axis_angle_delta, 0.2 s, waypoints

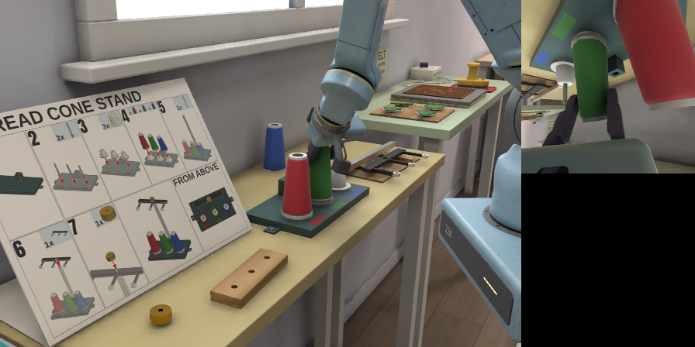R 407 -191 114, 26 -51 -82, 89 46 0, 41. Camera 504 806 420, 0 -95 -32, -100 0 -1

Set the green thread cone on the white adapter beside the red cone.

position: 0.0 0.0 -0.4; gripper: 3.7
